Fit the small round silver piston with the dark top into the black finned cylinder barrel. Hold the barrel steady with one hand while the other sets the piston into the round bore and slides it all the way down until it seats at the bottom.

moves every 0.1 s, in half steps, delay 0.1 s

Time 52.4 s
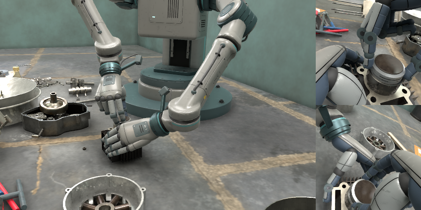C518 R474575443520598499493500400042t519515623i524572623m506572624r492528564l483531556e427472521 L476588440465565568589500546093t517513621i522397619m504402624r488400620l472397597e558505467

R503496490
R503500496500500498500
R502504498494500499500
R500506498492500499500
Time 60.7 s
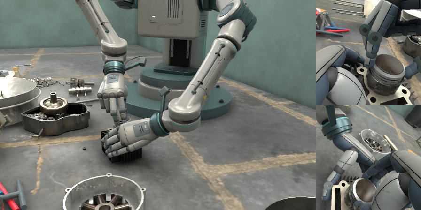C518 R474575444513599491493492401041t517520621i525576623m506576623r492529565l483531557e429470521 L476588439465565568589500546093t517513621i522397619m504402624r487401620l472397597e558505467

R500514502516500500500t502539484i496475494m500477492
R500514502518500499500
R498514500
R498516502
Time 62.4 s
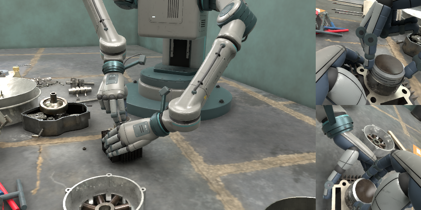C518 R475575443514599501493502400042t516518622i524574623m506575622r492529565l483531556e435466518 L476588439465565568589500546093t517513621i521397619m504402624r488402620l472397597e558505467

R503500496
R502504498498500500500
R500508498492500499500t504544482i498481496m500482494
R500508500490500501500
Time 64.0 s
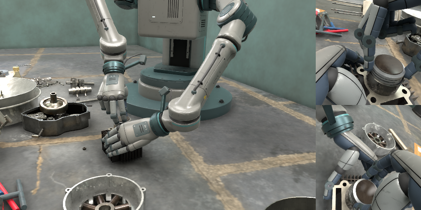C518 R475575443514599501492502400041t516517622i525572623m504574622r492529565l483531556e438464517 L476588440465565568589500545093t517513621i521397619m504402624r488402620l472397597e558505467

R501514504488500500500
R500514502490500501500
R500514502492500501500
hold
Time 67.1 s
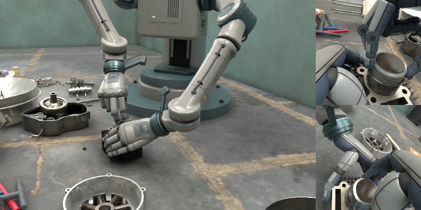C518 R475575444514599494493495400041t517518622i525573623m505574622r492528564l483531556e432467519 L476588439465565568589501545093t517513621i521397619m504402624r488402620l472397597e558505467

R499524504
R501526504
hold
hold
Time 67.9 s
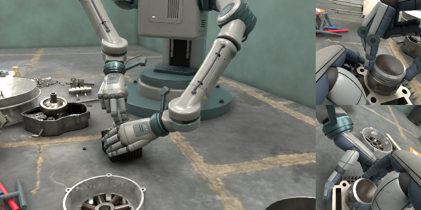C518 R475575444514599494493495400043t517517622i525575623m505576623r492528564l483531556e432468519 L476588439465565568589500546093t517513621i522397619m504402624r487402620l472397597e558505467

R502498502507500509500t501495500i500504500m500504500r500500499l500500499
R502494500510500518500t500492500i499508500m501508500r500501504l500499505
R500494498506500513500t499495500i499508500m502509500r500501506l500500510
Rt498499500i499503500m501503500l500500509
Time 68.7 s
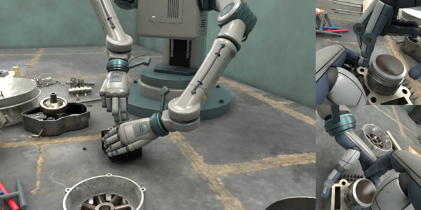C518 R475574444505600498493499400057t515512622i524583623m506583623r492530574l482531568e441462517 L475588440465565568589500546093t517513621i522397619m504402624r487402620l472397597e558505467

Rm500495500
Ri500498500m500495500
Rt500502500i500498500m500495500
Rm501500500 Li498529504r501506501
Rt500497500i500498500m500501500
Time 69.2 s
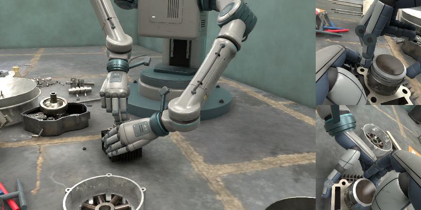C518 R475574444505600498493499400048t515516622i524579623m506577623r492532578l482532571e441462517 L476588440465565568589500546093t518513621i522397619m504402624r487402620l472397597e558505467

Ri500498500
Rt500498500
Ri500495500
Ri500493500
Ri500495500
Rt501516497i499490498m500492498r500499498l501500499
Rt503532491i498482496m500483495r500499496l501499496
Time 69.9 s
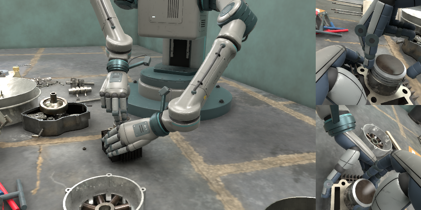C518 R475574444505600498493499400049t515513622i524575623m506578623r492532578l482532571e441462517 L476588440465565568589501546093t518513621i522397619m504402624r488402620l472397597e558505467

Rt504542484i497475494m499478493l502499496
Rr500499496l502499496
R500502502i497474494m500479493r500499496l502500496
R500508502t504540484r500499496l501499496
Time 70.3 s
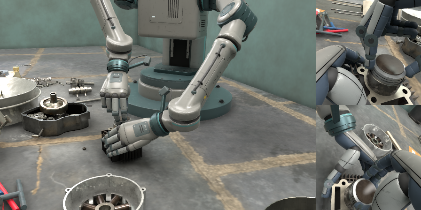C518 R475574444505600498493499400042t515518622i524574623m505575622r492531574l483531566e441462517 L476588440465565568589501546093t518513621i522397619m504402624r488402620l472397597e558505467

R499512504502500500500t504537486i497476495m500480494r500499496l501499496
R501514504t504538485i496475494m499480493r500499496l501499496
R501516504504500501500t504540483i496474493m499478492r500499496
R499518504508500499500r500499496l500500498
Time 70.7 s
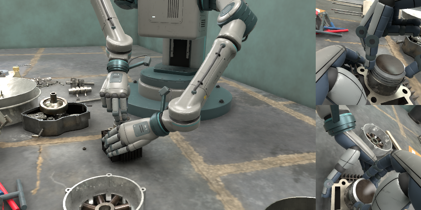C518 R475574444505600499493499400042t515518622i524574623m506575622r492529570l484530561e441463517 L476588440465565568589501546093t518513621i522397619m504402624r488402620l472397597e558505467

R499518504508500499500m500479493r500499496l500501498
R499518504508500499500
R501518506508500499500r499500497l500501499
R501518504508500501500
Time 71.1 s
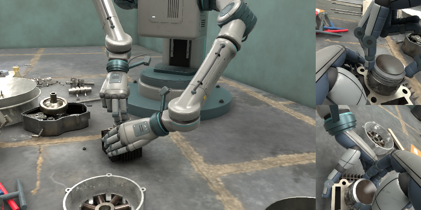C518 R475575444506600503492503400042t515517622i524573623m506574622r492528566l483531558e444461516 L476588440465565568589501545093t518513621i522397619m504402624r488403620l472397597e558505467

R501520504508500501500
Rt504542483i497477494m500481494r500501498l501500500
hold
hold
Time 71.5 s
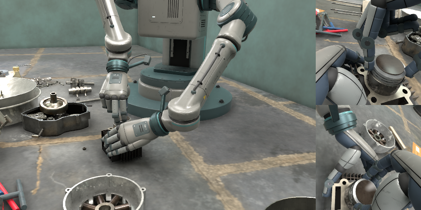C518 R475575444505600505492505400042t515517622i524572623m506574622r492529565l483531557e447460516 L475588440465565568589501545093t518513621i522397619m504402624r488403620l472397597e558505467

R499512504500500500500
R499506504498500500500
R500500502498500500500
R500494502t505542483m500480493
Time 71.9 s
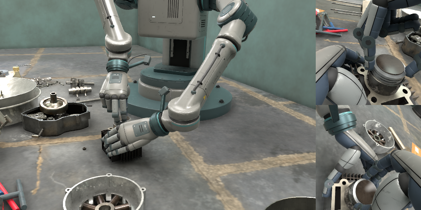C518 R475574444505600503492504400042t515517622i524573623m506574622r492529564l483531557e445460516 L475588440465565568589501545093t518513621i522397619m504402624r488403620l472397597e558505467

R500488500
R500486500
R500486500
R500490498498500500500
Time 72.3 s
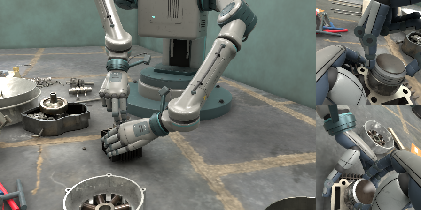C518 R475574444505600504492504400042t515517622i524574623m506575622r492529564l483531557e445460516 L475588440465565568589501545093t518514621i522397619m505402624r488403620l472397597e558505467

R500496500
R500502500
R500508500
R500512502t504538485i497477494m499480493
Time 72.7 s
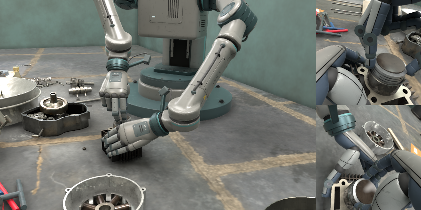C518 R475574444506600503492503400042t515517622i524573623m506575622r492529564l483531557e444460516 L475588440465565568589501545093t518513621i522397619m505402624r488403620l472397597e558505467

R500512502t504540484
Rt505541483i497476494m500479493
Rm500479493
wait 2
R500512502504500501500e498508498
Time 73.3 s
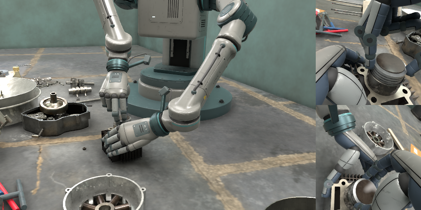C518 R475574444506600502492503400042t515517622i524573623m506574622r492529564l483531557e444461516 L476588440465565568589501545093t518513621i522397619m504402624r488403620l472397597e558505467

R502512502e507506495
R502512502504500499500e509504495
Re503506496
hold
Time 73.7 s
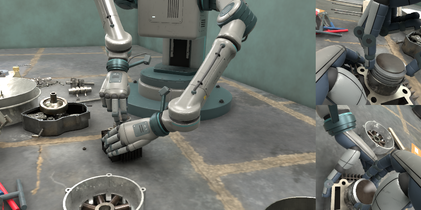C518 R475574444506600504492504400042t515517622i524573623m505574622r492529564l483531557e445460516 L476588440465565568589501545093t518513621i522397619m504402624r488403620l472397597e558505467

hold
R502514502
hold
R502516502502500500500
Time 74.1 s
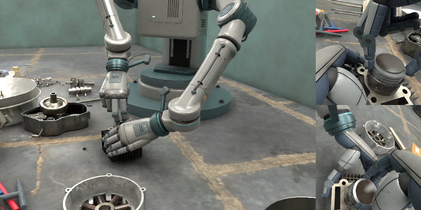C518 R475574444506600504492505400042t515517622i524573623m505574622r492529564l483531557e445460516 L476588440465565568589501545093t518513621i522397619m504402624r488403620l472397597e558505467

R501518504
R501518504
R501520504
hold
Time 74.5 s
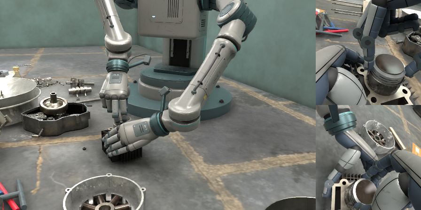C518 R475575444506600504492505400042t515517622i524573623m505574622r492529564l483531557e446461516 L476588440465565568589501546093t518513621i522397619m504402624r488403620l472397597e558505467

Lt495468502
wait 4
L500504502
hold
hold
R500510502504500501500
R500500498506500499500
R499494496
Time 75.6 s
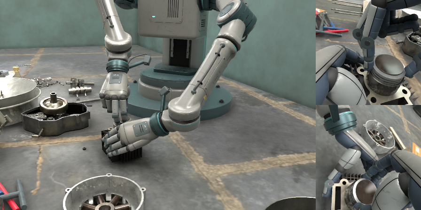C518 R475575444505600505492506400042t515517622i524573623m505574622r492529564l483531557e447460515 L475588440465565568589500546093t517513621i522397619m504402624r488403620l472397597e558505467

R499490494 L500504500
R501488494502500500500
R501490494
R501496494t505543482m500480493
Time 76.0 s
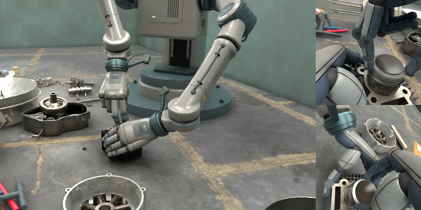C518 R475574443506600508492508401042t515517622i524573623m505574622r492529564l483531557e449459515 L475588440465565568589500545093t518514621i522397619m504402624r488403620l472397597e558505467

R501504496498500500500
R501510496
R500514498
R500510498498500500500
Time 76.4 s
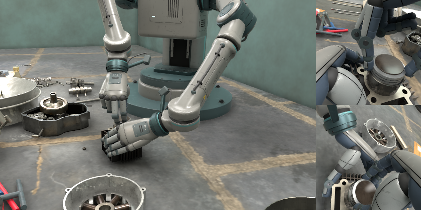C518 R475575443506600507492508401042t515516622i524571623m505573622r492529564l483531557e449460515 L475588440465565568589500545093t517513621i522397619m504402624r488403620l472397597e558505467

R500506498
R501504496498500500500
hold
hold
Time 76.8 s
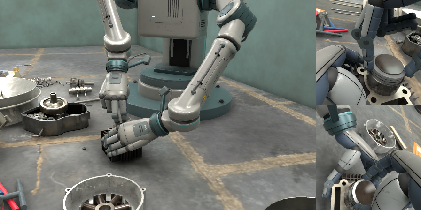C518 R475575443506600506493507400042t515516622i524571623m505573622r492529564l483531557e448460515 L475588440465565568589500546093t517513621i522397619m504402624r488403620l472397597e558505467

R500500500
R499496504498500500500
R499492504t504540485i497479495m500482494
R501490504496500499500t503532489i498482496m500485495r500500498 Lt497468502m501516500
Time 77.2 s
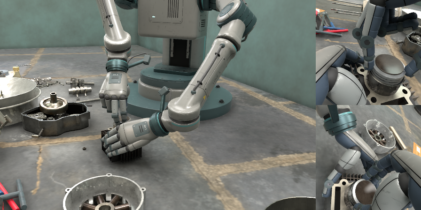C518 R475574443506600506493506400042t515517622i524573623m505574622r492529564l483531557e447460515 L475588440465565568589500546093t517514621i522397619m504402624r488403620l472397597e558505467

Rt504536487i497479495m500482494
Rt505540484i497477494m501480492
R500498500502500500500t505542483i497476494m501479492
R500504500m500479492
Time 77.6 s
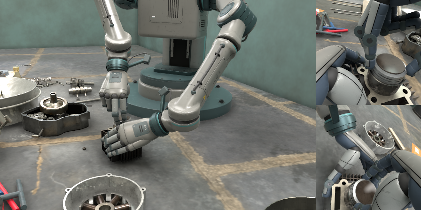C518 R475574444506600504493504400042t515517622i524573623m505574622r492529564l483531556e445460516 L475588440465565568589501545093t518514621i522397619m505402624r488403620l472397597e558505467

R502508500
R502510502
R500512502
hold
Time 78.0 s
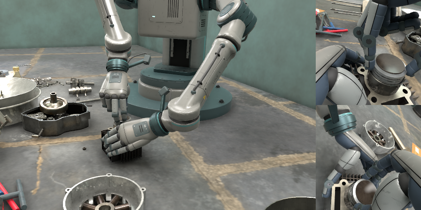C518 R475574444506600504492505400041t515517622i525572623m505574622r492529564l483531556e446460516 L475588440465565568589501545093t518514621i522397619m505402624r488403620l472397597e558505467

hold
hold
R500514502
R500514502502500500500
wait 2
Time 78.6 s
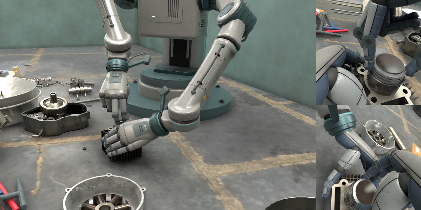C518 R475574444506600505493505400041t515517622i525572623m505574622r492529564l483531556e446460516 L475588440465565568589501545093t518514621i522397619m505402624r488403620l472397597e558505467

R499514504500500500500
R499516504
R500516502500500498500
hold
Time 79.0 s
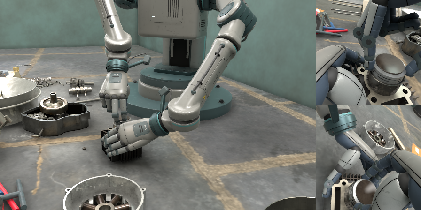C518 R475574444506600504493504400041t515517622i525572623m505574622r492529564l483531556e446460516 L475588440465565568589501545093t518514621i522397619m505402624r488403620l472397597e558505467

R499516504
hold
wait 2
R499518504
R499520504
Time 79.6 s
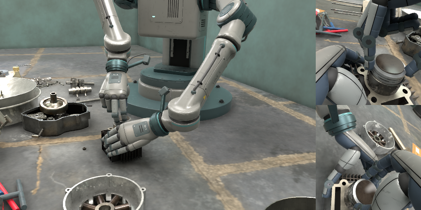C518 R475574444506600504493504400041t515517622i525572623m505574622r492529564l483531556e445461516 L475588440465565568589501545093t518514621i522397619m505402624r488403620l472397597e558505467

R499520504
hold
hold
R499518504504500501500
hold
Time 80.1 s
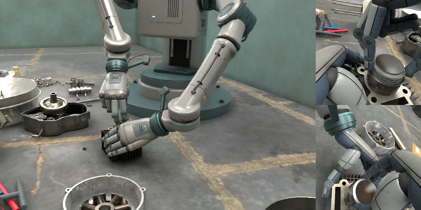C518 R475575444507600504493504400041t515517622i525572623m505574622r492529564l483531556e445461516 L475588440465565568589501545093t518514621i522397619m505402624r488403620l472397597e558505467

hold
R499518506504500499500
R501518508t505543482m500481493
hold
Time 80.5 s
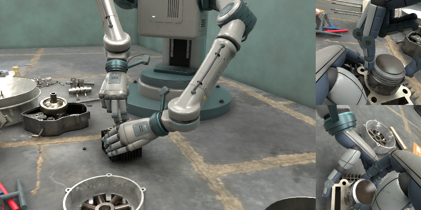C518 R475575444507600505493506400041t515516622i525572623m505573622r492529564l483531556e446460516 L475588440465565568589501545093t518514621i522397619m505402624r488403620l472397597e558505467

R501520508502500500500
hold
R501522506
Lt495468502
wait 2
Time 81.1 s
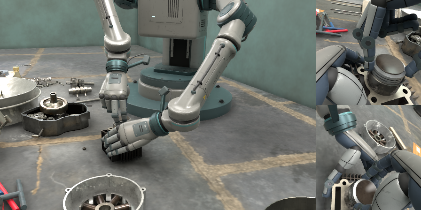C518 R475575444507600505493505400041t515517622i525572623m505574622r492529564l483531556e446460516 L475588440465565568589501545093t518514621i522397619m505402624r488403620l472397597e558505467

R501514508502500500500
R501510508
R501508508
R501508508502500500500
hold
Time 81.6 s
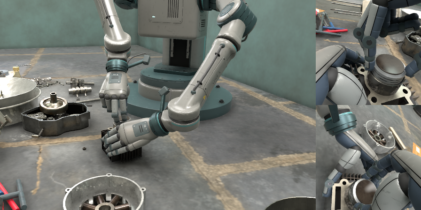C518 R475574444506600504493505400041t515517622i525573623m505574622r492529564l483531556e446460516 L475588440465565568589501545093t518514621i522397619m505402624r488403620l472397597e558505467

hold
R501508506504500501500
hold
R501508506504500501500
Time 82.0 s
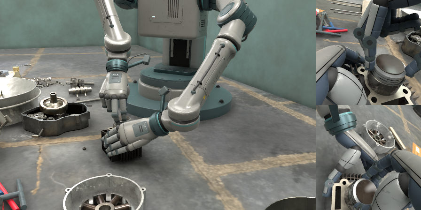C518 R475574444506600505493505400041t515517622i525573623m505575622r492529564l483531556e446460516 L475588440465565568589501545093t518514621i522397619m505402624r488403620l472397597e558505467

hold
hold
R501508508
R503508508500500500500
